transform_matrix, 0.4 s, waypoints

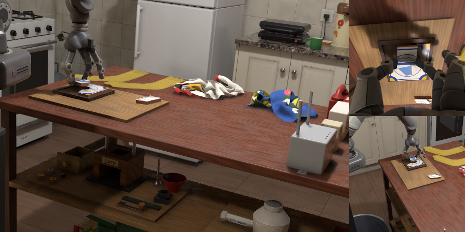R 569 -86 71, 0 -1 -100, 92 -39 1, 45, tips 0 -36 176, 30 96 175, 0 32 178, -30 96 175. Camera -1313 -793 560, 94 17 -30, 20 -98 8
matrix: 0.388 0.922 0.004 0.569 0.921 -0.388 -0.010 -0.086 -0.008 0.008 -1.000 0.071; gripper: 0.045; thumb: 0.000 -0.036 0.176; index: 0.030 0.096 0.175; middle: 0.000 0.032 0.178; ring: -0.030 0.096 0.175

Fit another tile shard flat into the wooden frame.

matrix: 0.389 0.921 0.009 0.569 0.921 -0.389 -0.002 -0.085 0.001 0.009 -1.000 0.066; gripper: 0.031; thumb: 0.000 -0.025 0.174; index: 0.030 0.095 0.176; middle: 0.000 0.016 0.174; ring: -0.030 0.095 0.176
